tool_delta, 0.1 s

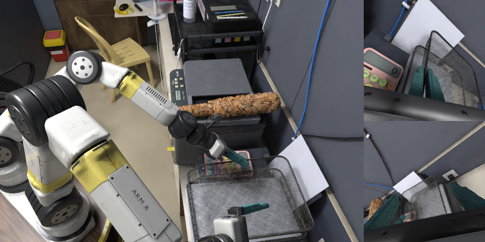R 185 626 233, 74 53 42, 11 51 -85, 109. L 214 819 555, 82 54 -19, 11 -47 -88, 8. Camera 1818, 0 74 68, 100 0 0

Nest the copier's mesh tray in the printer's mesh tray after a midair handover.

R500500500 L487493508498500497498
